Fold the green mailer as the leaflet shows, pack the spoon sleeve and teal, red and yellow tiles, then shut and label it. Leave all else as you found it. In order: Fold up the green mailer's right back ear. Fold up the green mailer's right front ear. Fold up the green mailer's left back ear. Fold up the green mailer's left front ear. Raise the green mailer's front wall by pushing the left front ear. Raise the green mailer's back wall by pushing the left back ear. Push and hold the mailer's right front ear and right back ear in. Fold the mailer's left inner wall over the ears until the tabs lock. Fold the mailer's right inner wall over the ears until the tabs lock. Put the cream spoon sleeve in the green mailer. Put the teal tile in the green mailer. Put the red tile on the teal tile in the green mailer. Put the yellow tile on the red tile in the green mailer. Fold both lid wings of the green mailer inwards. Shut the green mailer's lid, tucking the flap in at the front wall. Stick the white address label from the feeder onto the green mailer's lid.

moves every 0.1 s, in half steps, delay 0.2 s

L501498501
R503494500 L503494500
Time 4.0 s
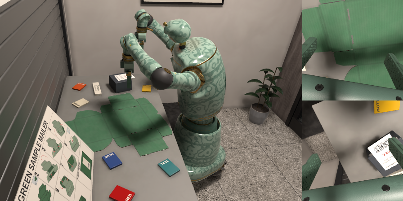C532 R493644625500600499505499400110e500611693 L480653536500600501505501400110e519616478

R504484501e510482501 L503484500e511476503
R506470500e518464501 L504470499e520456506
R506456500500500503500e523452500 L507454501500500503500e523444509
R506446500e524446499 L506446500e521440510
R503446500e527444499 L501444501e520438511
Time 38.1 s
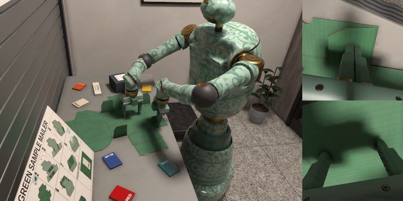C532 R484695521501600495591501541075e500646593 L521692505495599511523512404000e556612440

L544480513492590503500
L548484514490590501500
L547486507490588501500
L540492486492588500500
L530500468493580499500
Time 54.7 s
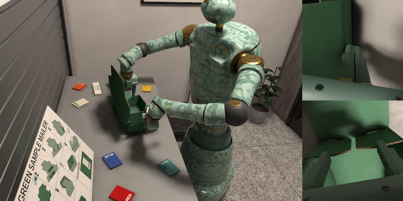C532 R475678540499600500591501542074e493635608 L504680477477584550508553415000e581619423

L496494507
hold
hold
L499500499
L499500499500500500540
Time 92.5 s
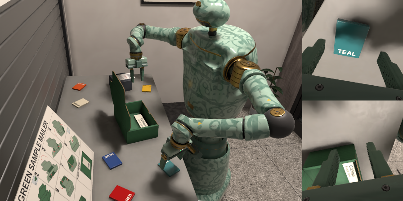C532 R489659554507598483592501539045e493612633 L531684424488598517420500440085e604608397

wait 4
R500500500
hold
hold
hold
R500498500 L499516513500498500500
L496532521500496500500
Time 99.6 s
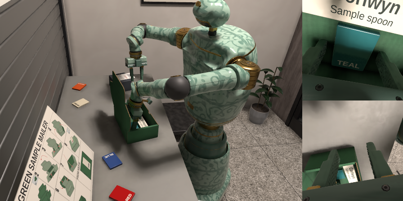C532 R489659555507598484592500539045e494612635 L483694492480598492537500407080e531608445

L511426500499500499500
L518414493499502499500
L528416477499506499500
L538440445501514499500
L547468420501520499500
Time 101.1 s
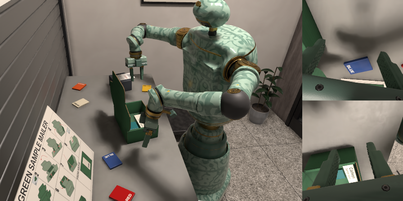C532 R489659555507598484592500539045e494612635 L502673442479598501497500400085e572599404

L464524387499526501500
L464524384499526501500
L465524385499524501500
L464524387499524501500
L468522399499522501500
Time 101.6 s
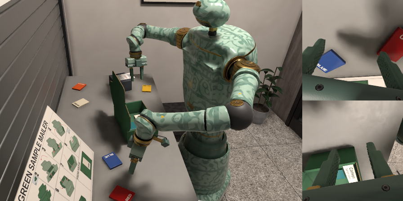C532 R489659555507598484592500539045e494612635 L494679413480598506473501404085e574607403

L472518418499518501500
L483510452499512501500
L494504483
L499500499
L500500500497498500500
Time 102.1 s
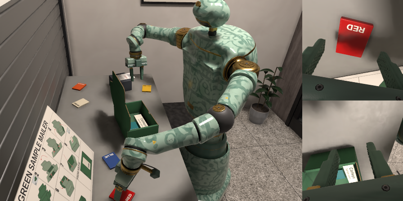C532 R489659555507598484592500539045e494612635 L487684390482598510457501410085e563615409

hold
hold
L496516507e491500506
L491532514500498500500
L491538514
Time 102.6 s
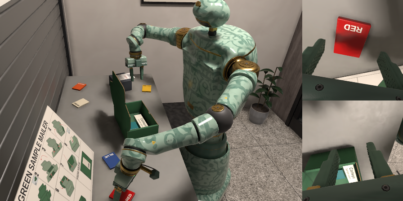C532 R489659555507598484592500539045e494612635 L487684389481598509457500410085e563615409

L496534507
L499530504
L500528503
L500516500
hold
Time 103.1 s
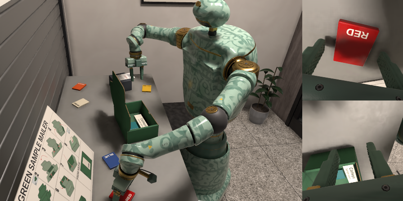C532 R489659555507598484592500539045e494612635 L485693392482598509458500409085e559619412

hold
L501498501500500500460
L501498501500500500460
L500498500500500500460
L500500500500500500490
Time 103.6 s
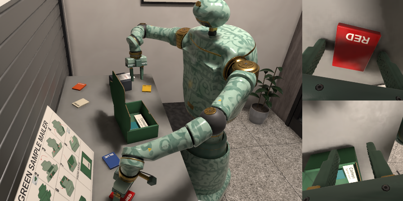C532 R489659555507598484592500539045e494612635 L485695392482598509458500409070e559620413

L501500501500500500490
L501500501500500500490
hold
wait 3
L500480500
L503460506499498501500
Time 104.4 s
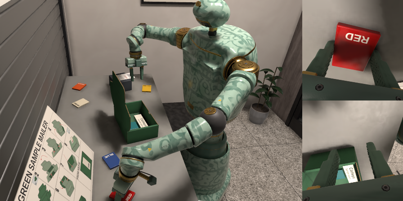C532 R489659555507598484592500539045e494612635 L485695392482598509458500409057e559620413

L510448530499492501500
L522450557500486500500
L532456584501482499500
L536462602501478499500e544454476
L539466610501476499500e530456485
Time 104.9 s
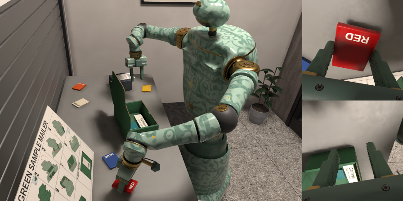C532 R489659555507598484592500539045e494612635 L488686399480598506464499407057e565614407

L541468612501476499500e524460490
L541468612501476499500e513462496
L542468610501474499500
L541468612501474499500
L538468612501476499500
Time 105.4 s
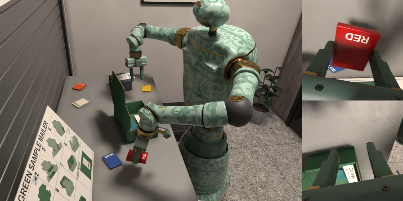C532 R489659555507598484592500539045e494612635 L497677428479598502485499401057e573603403

L526472609501476499500
L509478609501476499500
L485486610501474499500
L464492609500474500500
L453498609500476500500
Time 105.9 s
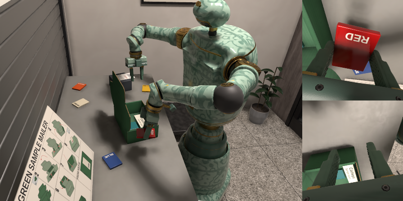C532 R489659555507599484592500539045e494612635 L503671456479598498508500400057e565594408

L449500607500476500500
L449502604500476500500
L451506599501478501500
L459524578501484501500
L467544552501488501500
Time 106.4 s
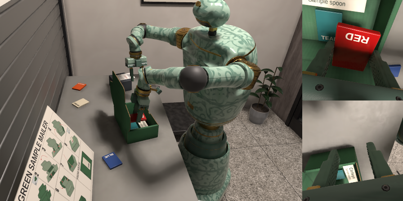C532 R489659555507599484592500539045e494612635 L491671483481598493530499405057e542590430

L480562525
L487570507
L493566499
L497552497
L499536496
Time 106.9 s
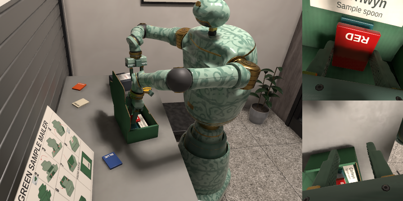C532 R489659555507598484592500539045e494612635 L484685493481598492537499407057e532599444

L500524497
hold
L500502500
hold
hold
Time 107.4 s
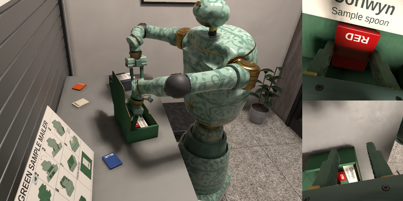C532 R489659555507598484592500539045e494612635 L484692492480598492537500407057e531605445

L500502500500500500523
hold
L503500500
hold
hold
L500498500
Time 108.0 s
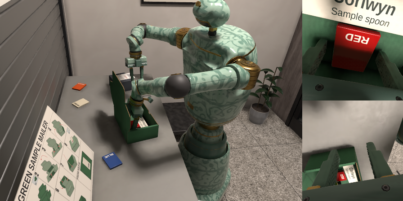C532 R489659555507598484592500539045e494612635 L484692492480598492537500407080e531606445

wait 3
L500488500
L500472500
L504452501
L511436500
L521422496500508500500
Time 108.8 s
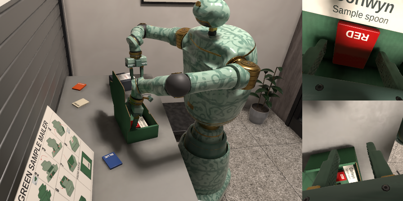C532 R489659555507598484592500539045e494612635 L484690492480598492537500407080e532604444

L534418486500518500500
L551436466500536497500
L565456447500554497500
L575472431500566497500
L580476427500572497500
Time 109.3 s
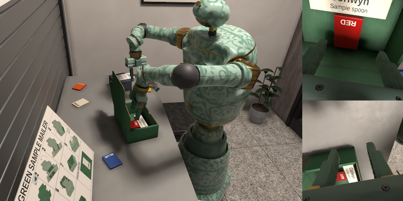C532 R489659556507598484592500539045e494612635 L491672490479598495524500403080e538591436

L582478427500572497500
L584478425500574497500
L584478423499574499500
L584478423497574497500
L585480424497574497500
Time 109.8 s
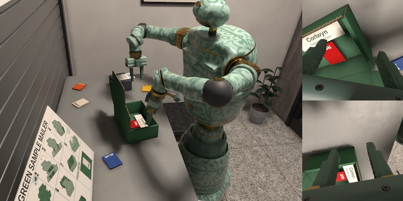C532 R489659555507598484592500539045e494612635 L511665471481598507463500407080e561593411

L584480425497574497500
L575482431500566497500
L562484444500554497500
L537492466499532499500
L514498489
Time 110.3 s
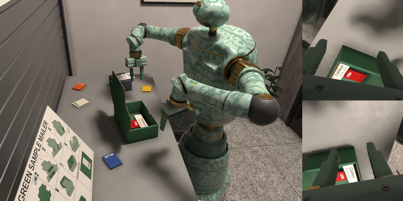C532 R489659555507598484592500539045e494612635 L531660452490598515415499447080e592598399

hold
hold
B499500500
B492502500
B481505500
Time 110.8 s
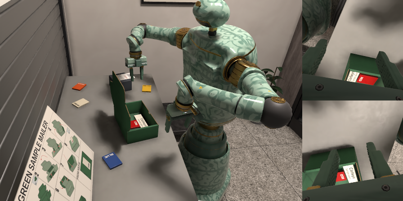C532 R489659555507598484592500539045e494612635 L536659448492598516408499460080e599599398

B474507500
L506496500500500500500 B478506500
hold
L493502499
hold
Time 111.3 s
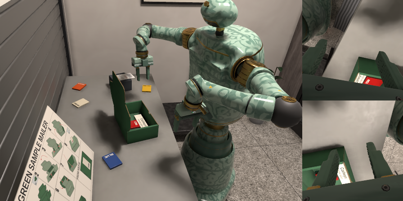C532 R499658557506599484592501539045e503612636 L546658449492598516408499460080e607599399

hold
hold
hold
hold
R504514527497508500540
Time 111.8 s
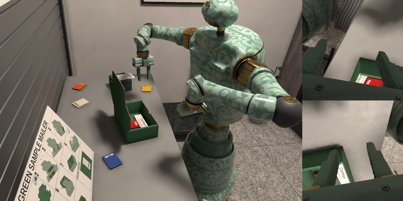C532 R499658557507598484592500539045e504612636 L546658449493598516408500460080e608599399

R507530555494518497500
R507544578492526497500
R502552588492528497500
R502554593492530497500
R505554596490530499500
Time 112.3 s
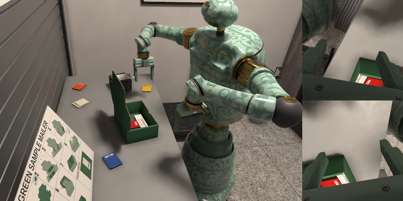C532 R499664566506598480596500529085e513612647 L545659449493598516408500460080e608599399

R514554593490530499500
R519552591490530499500
R517546582492528500500e581466524
R511538568492522500500e559474514
R505522540494512500500e532488507
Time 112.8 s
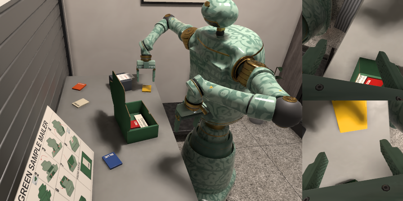C532 R502679590501596471600500503085e539601662 L545659449493598516408500460080e608599399

R501508516500506500500
hold
hold
hold
hold
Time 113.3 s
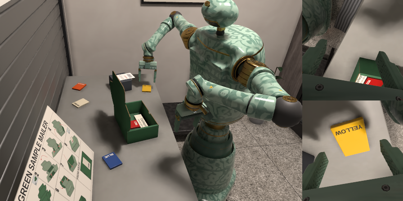C532 R503684600497595468600500492085e548598664 L545659449493598516408500460080e608599399

R501516490500494500500
R502532479499490499500
R501538482499492499500
R501534490500496500500
R501530496
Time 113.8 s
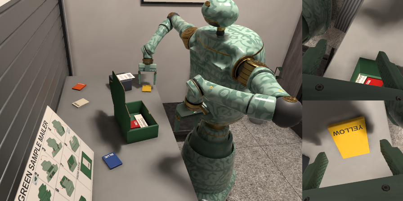C532 R503688597499594467600500497085e544600663 L545659449493598516408500460080e608599399

R501528499
R500518500
hold
hold
R501500501500500500460
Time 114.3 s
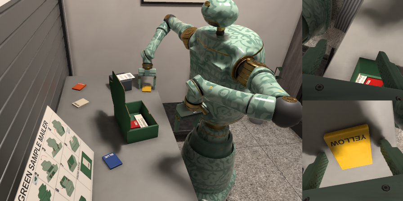C532 R503695596499594467600500498085e539603662 L545659449493598516408500460080e608599399

R501500501500500500460
R501500501500500500460
R501500499500500500460
R501500499500500500490
R501500499500500500490
R500500500500500500490
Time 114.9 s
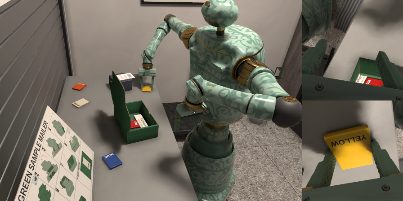C532 R503695596499595467600500498057e539603662 L545659449493598516408500460080e608599399

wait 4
R500480500
R499460493500502500500
R496448467500510500500
R488448439501520499500
R469454412501530499500
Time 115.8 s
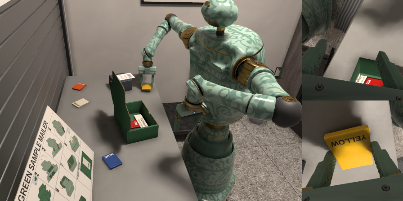C532 R503690595498595468600500496057e541602662 L545659449493598516408500460080e608599399

R452458395500536500500
R454460385499538501500
R465460380500538503500
R481458378501540501500e391544413
R493460380500540500500e396532398
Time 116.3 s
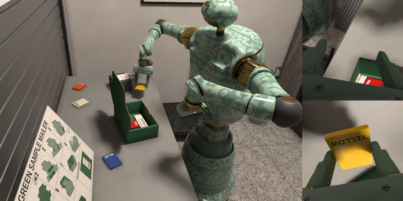C532 R494678570490595469595500468057e525610655 L545659449493598516408500460080e608599399

R505466388499540501500e407520389
R510474394499540501500
R502484391499540501500
R489492384500540500500
R484496381500538500500
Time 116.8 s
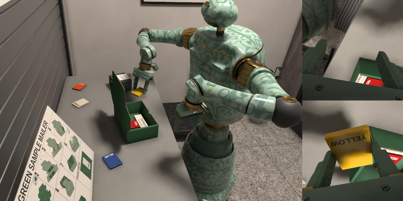C532 R493670540479595475578500437057e499618629 L545659449493598516408500460080e608599399

R482496383499538501500
R485498383499540501500
R485502385499538501500
R483514401499532501500
R485530422499526501500
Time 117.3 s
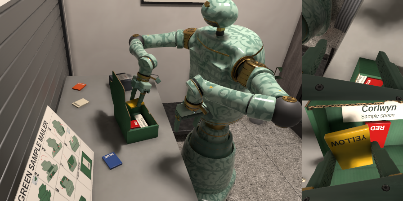C532 R488670510472595484551501414057e487617592 L545659449493598516408500460080e608599399

R487554453497516500500
R490568479
R493568496499502499500
R496554501
R497538503
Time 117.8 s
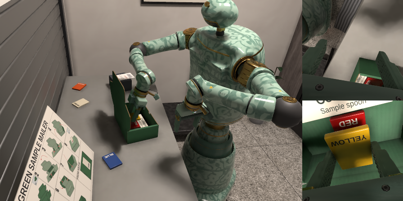C532 R484682495470595488537500407057e489622572 L545659449493598516408500460080e608599399

R500524503
R500512503
hold
hold
R501500501500500500523
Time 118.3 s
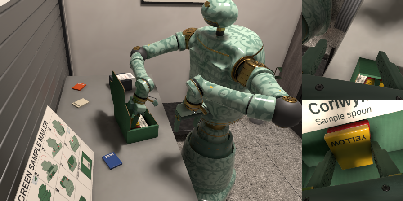C532 R483689495470595488537500407057e491628572 L545659449493598516408500460080e608599399

hold
hold
hold
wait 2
R500486500 L467494498
R500470500 L432490494
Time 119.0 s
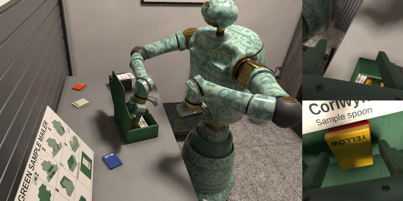C532 R483689495470595488537500407080e491628572 L545659449493598516408500460080e608599399

R503448503 L401488491
R507434510500498500500 L387486491
R504428527497488503500 L380482490
R496434549494474506500 L378482491501500501500
R478454575493458507500 L378484491
